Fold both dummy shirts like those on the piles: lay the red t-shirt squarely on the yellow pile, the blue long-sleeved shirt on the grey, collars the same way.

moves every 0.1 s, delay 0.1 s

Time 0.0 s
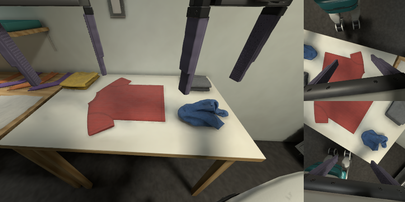C539 R533530306500600500594500535128e601478278 L454530314500600500406500465128e420476248 E479540

hold
B500500504
B501500514
B503500527
L499500500 B504500540
R499500501 B504500552
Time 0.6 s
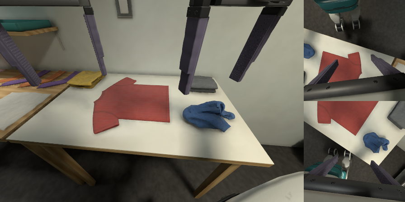C539 R533530306500600500594500535128e601478278 L454530314500600500406500465128e420476248 E479540

R499500500 L499500499 B505500562
B506501568
R499500500 L499500500 B506501572
B506500574
B506500573
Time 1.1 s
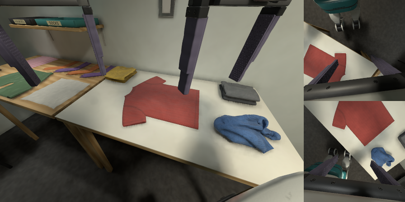C539 R532530306500600500594500535128e600478278 L454530314500600500406500465128e420476248 E479540

B506500569
B506501563
B505501555
B504500544
L501500500 B502500531
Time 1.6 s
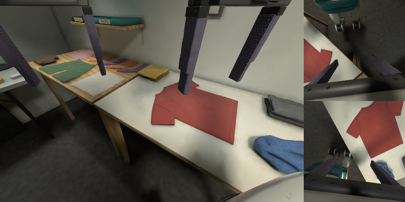C539 R532530306500600500594500535128e601478278 L454530314500600500406500465128e420476248 E479540

B501500518
R501500500 B503500506
L501500501 B514500500
B529500499
R499501502 B542500500
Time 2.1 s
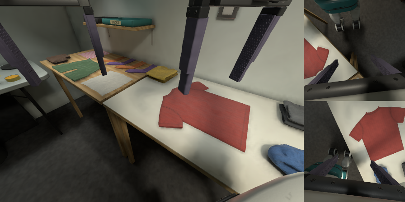C539 R533530306500600500594500535128e600478279 L455530314500600501406500465128e420476249 E479540

B544500500
B537500500
B521500500
B506500498
B499500491
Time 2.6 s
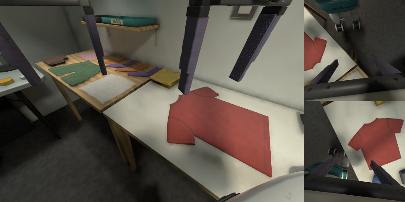C539 R533530306500600500594500535128e601478278 L454530314500600500406500465128e420476248 E479540

B499500482
B501500472
R501501501 B502500463
B502500455
L501500500 B503500447
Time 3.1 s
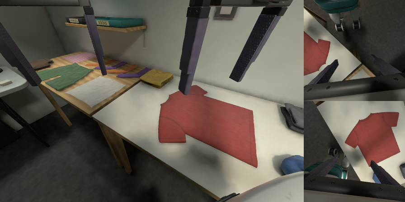C539 R533530306500600500594500535128e601478278 L454530314500600500406500465128e420476248 E479540

B504500440
B504499434
R501500500 B504499429
B504500425
B504500422
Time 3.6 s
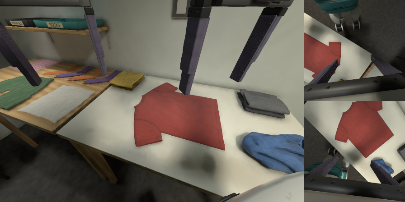C539 R533530306500600500594500535128e601478278 L455530314500600500406500465128e420476248 E479540

L500500500 B504500421
B504500420
B504500420
B504499422
B504499425
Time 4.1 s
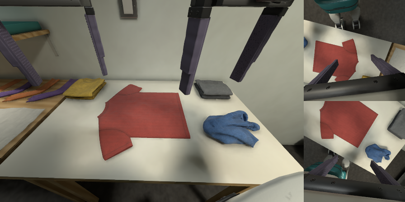C539 R533530306500600500594500535128e601479278 L455530314500600500406500465128e421476249 E479540

B504500429
B503500434
B503500440
B503500447
B503500454
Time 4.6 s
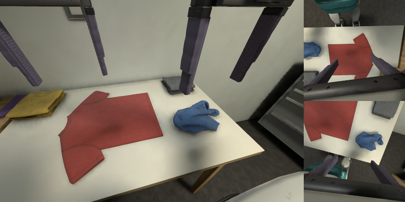C539 R533530306500600500594500535128e601479278 L455530314500600500406500465128e420476249 E479540

L499500500 B502500462
R499500500 B501500471
B501500481
L499500499 B501500491
R499500500
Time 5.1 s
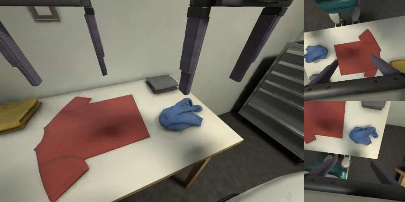C539 R533530306500600500594500535128e601478278 L455530314500600500406500465128e420476248 E479540

hold
hold
hold
E503501
E521505
E549513
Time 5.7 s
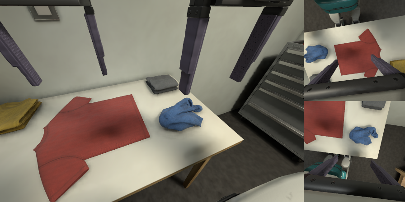C540 R534530305500600500594500533128e602478276 L456530315500600500406500467128e420476250 E480540

E575519
E584522
E571518
hold
hold
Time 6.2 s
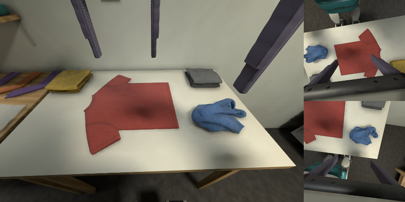C545 R558528290500600500600500497128e610477238 L489528326500600500400500503128e432475279 E502545

hold
hold
hold
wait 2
L491508491500492500490
L482517483500484500481
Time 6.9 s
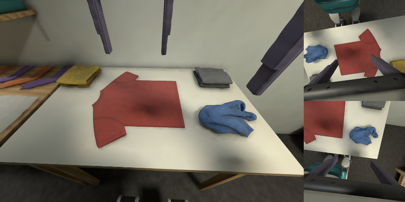C545 R559528288500600500600500495128e610477235 L490529326500600500400500504128e431474280 E503546

L478519480500481500500
L480519481500481500471
L481519482500481500500e474501490
L481519482499481500490e472506495
L482519483499481500500e474508496
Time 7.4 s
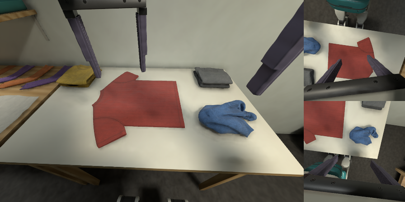C545 R559528288500600500600500495128e610477236 L479539316500600501405500468090e415474273 E503546

L483519484500481500491e476510497
L484518485500482500500e477510497
L485519485499482500490e479511499
L487519486499481500500e483508497
L487519488500481500490e485507496
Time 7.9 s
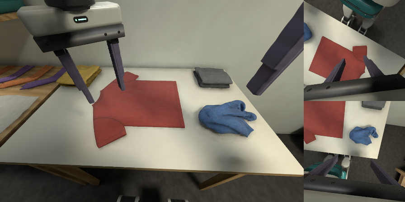C545 R559528288500600500600500495128e611477236 L470550307500600500422500437070e403479272 E503546

L488518489500481500500e485509497
L489518489500481500496e485512501
L491518490500483500500e488510500
L491518491500485500496e491507498
L491518491499485500500e490508499
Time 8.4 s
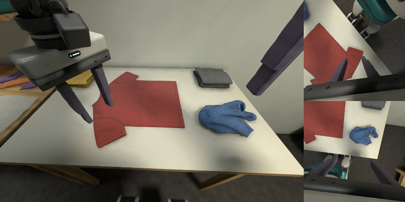C545 R559528288500600500600500495128e610477236 L464560301500600500448500415052e396484270 E503546

L492518492499485500496e490511502
L492519493500485500500e491509500
L493518493500485500496e493506499
L494517493500485500500e493508501
L494518494500486500496e493511504
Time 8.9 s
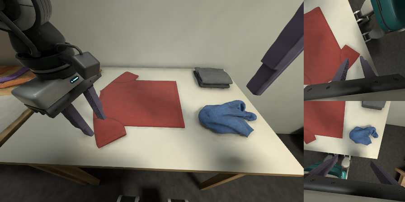C545 R559528288500600500600500495128e610477236 L460570297500600500475500403044e391489271 E503546

L495518495500486500500e495509503
L496516496500486500500
L498510498500491500500
L499503499
hold
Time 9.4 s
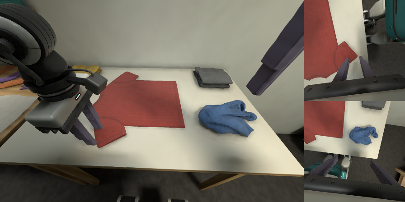C545 R559528288500600500600500495128e610477236 L458578295500600500496500400040e389491272 E503546

hold
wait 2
R502499500500502500500
R505499500501504501500
R508498500501505501500
R510497499501506502500e505503489
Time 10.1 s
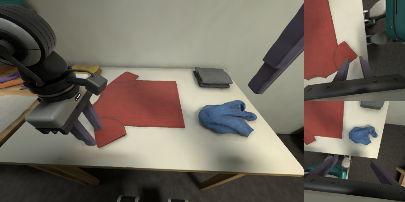C545 R561528288499600501600501491128e612477234 L458578295500600500496500400040e389491271 E503546

R512497499502508502500e505503486
R514497498502510503500e507505485
R517497497502512503500e509507484
R518497497502513504500e510509483
R519497496501513505500e510511482
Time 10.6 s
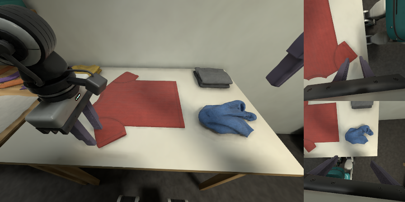C545 R568527287494600505596507473128e616481225 L458578295500600500496500400040e389491271 E503546

R520498495501514506500e510513482
R521500495501515506500e512516481
R521501494501516507500e512518481
R520502494500516508500e513520481
R519504493500516509500e513522483
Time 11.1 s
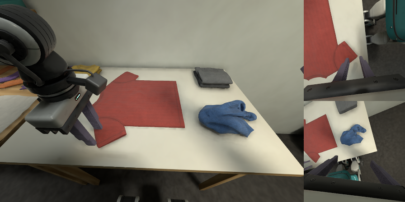C545 R580526284483598510583520447128e623490215 L458577295500600500496500400040e389491271 E503546

R518507493499516510500e513525484
R515509494498515511500e513527487
R512510495497514512500e513529491
R509512496496513512500e512529494
R506514497496511512500e512532497
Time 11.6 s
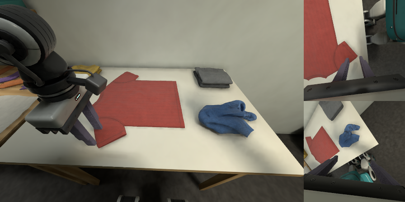C545 R588530281465593514558533426128e630507209 L458578295500600500496500400040e389491271 E503546

R502514498495510511500e511531502
R499515500493508511500e510529506
R495515502492507511500e509528510
R491514503492505510500e509529516
R488513504492503508500e508527521
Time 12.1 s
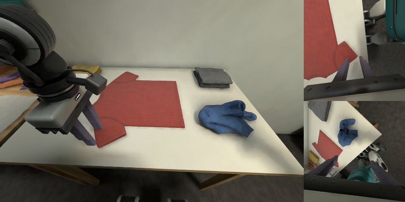C545 R587538281448584511537534414128e636523213 L458578295500600500496500400040e389491271 E503546

R485512506492502507500e506522524
R484511507491501505500e505518526
R484508508492500503500e503515528
R484506508493500501500e501511528
R484505509494500499500e500505527 Le500500500
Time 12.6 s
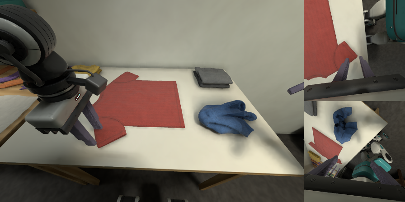C545 R579544285440580500532524408128e638533227 L458578295500600500496500400040e389491271 E503546

R485503510495500498500e497499525
R485502511495500496500e497494527
R487502511495500495500e496490525 Le500497500
R489502510496501494500e495488521
R491500509497502492500e495485518
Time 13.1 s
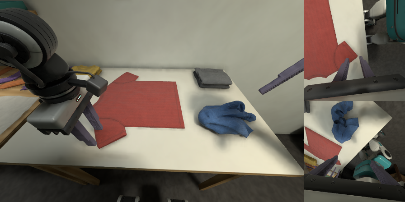C545 R571546290445583491533512406128e637530241 L458578295500600500496500400040e389491271 E503546

R493499509498502491500e494482517
R495498509498503491500e494480514
R497499508498504490500e493478512
R499498507499504489500e493478509
R501497507500505489500e493478506
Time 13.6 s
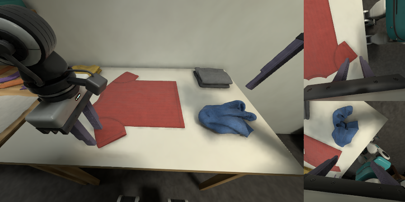C545 R568545295460591490529502404128e633518248 L458578295500600500496500400040e389491271 E503546

R503497506500506490500e492477504
R504496506500506490500e493478501
R506496506501507490500e492479500
R507495505501507490500e493480498
R508495504501507491500e493481497
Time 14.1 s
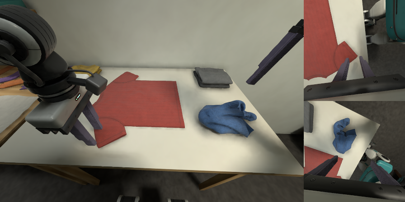C545 R571543298478597493517497402128e629506249 L458578295500600500496500400040e389491271 E503546

R509494503501507491500e493481495
R510494503502506492500e493483494
R509494503502506493500e494485494
R509495502501506494500e495487495
R508495502501506495500e495489495
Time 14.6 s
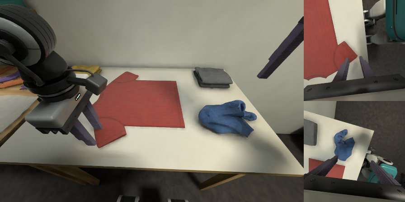C545 R576540300492600498505498400128e625497246 L458578295500600500496500400040e389491271 E503546

R507496501501505496500e496491495
R506496501501504496500e496492496
R504497500501503497500e497494497
R503498500501502498500e498496497
R502499500
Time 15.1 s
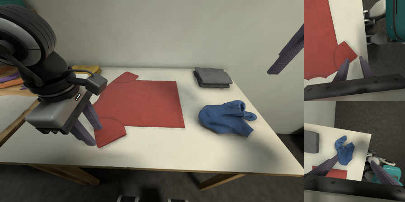C545 R579538300499600500496500400128e623494244 L458578295500600500496500400040e389491271 E503546

hold
hold
R478506506500500500486e493497515
R457513511500500500473e484490527
R449517512e478485528
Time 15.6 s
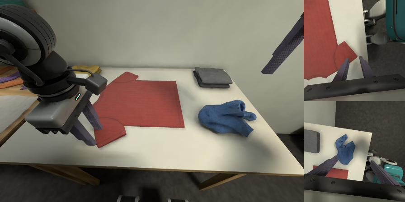C545 R570540303500600500496500400120e620491250 L458578295500600500496500400040e389491271 E503546

R452517511500500500467e475485526
R455518511e475488525
R458518511500500501487e475490523
R462519509
R467519508501500501486
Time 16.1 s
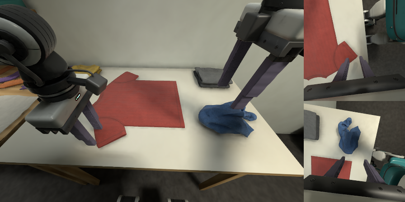C545 R547550309501600499496499400074e606485264 L458578295500600500496500400040e389491271 E503546

R472520507
R477520505500500501496
R482521504
R485522504500500500496
R486523503e489501511 L500501500
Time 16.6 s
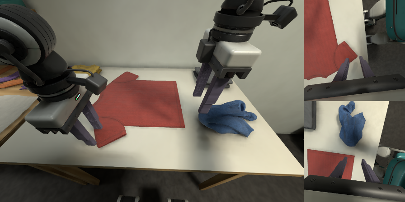C545 R535562312501600499496499400052e598485273 L458577295500600500496500400040e389491271 E503546

R486523503501500501496e489501510 L500503500
R488524503 L500506500
R490525503500500500496 L500508500
R491525502 L500509499
R493525502500500501496 L500510499
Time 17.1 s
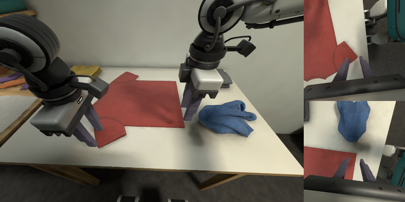C545 R528575313501600500496500400044e592488279 L458581295500600500496500400040e390492273 E503546

R496527501 L500511499
R497526501 L500511500
R498515500 L500507500
hold
R500500500
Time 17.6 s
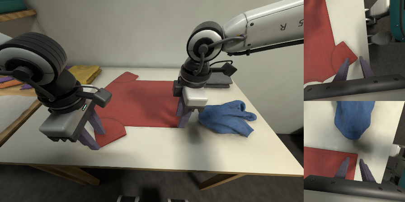C545 R527585313500600500496500400040e590492283 L458585295500600500496500400040e390493274 E503546

Re498497498 L500500500
R500500500
hold
R500501500 L500501500
R501507503 L500507502e499507506
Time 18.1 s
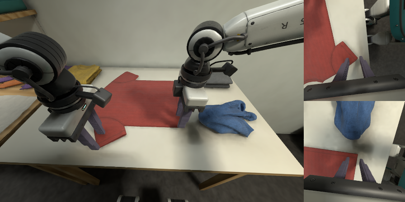C545 R527585313500600500496500400040e590491283 L458585295500600500496500400040e390493274 E503546

R502513505 L500512503e498513510
R502513504 L500513503e500511509
R501511502 L500511502e501507507
R500508501 L500509501
R500507501 L500507501
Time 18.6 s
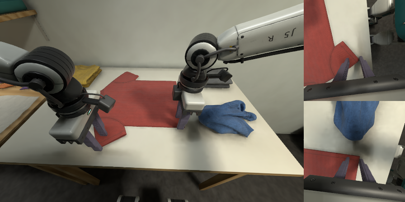C545 R527592315500600500496500400040e589494285 L458592296500600500496500400040e390498279 E503546

R500505500 L500505500
R500503500 L500503500
R500503500 L500503500
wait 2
R500503501500500500493 L500503500499500500493
R500503501500500500490 L500503501499500500490
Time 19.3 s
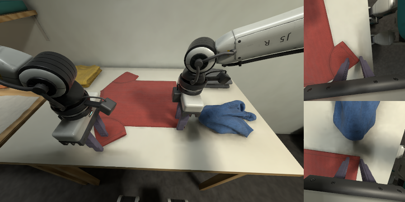C545 R527592315500600501496501400039e589494286 L458592296500600501496501400040e390498279 E503546

R500503502 L500503502
R500503502499499500490 L500503502499500500490
R501503502
R501503501499500500493 L500503501499500500496
R500503502 L500503502
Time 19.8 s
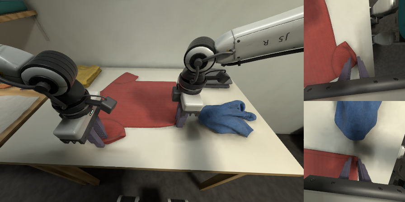C545 R527592317500600501496501400017e589494286 L458592298500600501496501400018e390499280 E503546

R500503501499500500495 L500503502499500500494
R500503502
R501503502499500500494 L499503502500500500494
R501503503499500500494 L500503503500500500494
R501503504 L500503504
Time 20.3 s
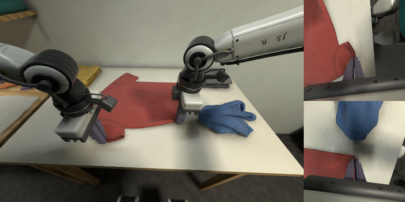C545 R527592317500600500496500400004e589495286 L458592298500600500496500400004e390499280 E503546

hold
L499503502
hold
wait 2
R500501501 L499498502
R500498502 L500493502
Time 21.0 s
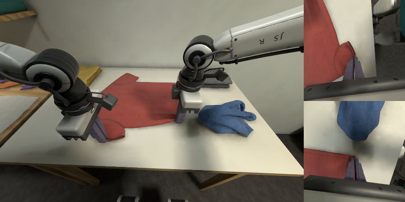C545 R527592318500600500496500400004e589495287 L458592299500600500496500400004e390499280 E503546

R501496502 L500489502
R501494501 L500488502
R500493501 L500488503
R500494501 L500489502
R500497501 L500493501
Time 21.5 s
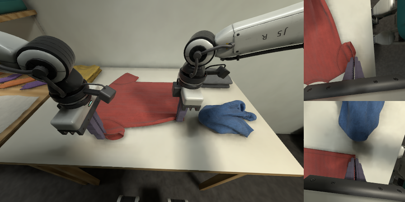C545 R527590319500600500496500400004e589494286 L458586300500600500496500400004e390497278 E503546

hold
hold
hold
R500498500499500500500 L501490499
R501496500498500500500 L502480499e502491493
